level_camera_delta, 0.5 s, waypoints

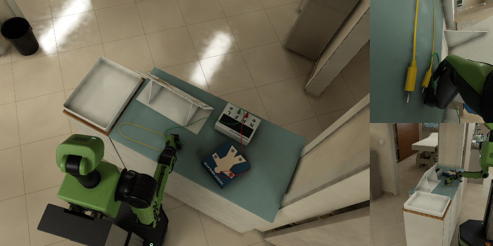R 23 1694 600, 62 73 30, -43 -1 90, 10, tips 17 29 106, 17 65 108, 7 44 75, -10 40 66. Base. Camera 2526, 3 92 39, 100 -3 0

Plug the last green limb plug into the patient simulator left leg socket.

R500502500500500500494t501504500i501495500m500500500r500500500 B500500500
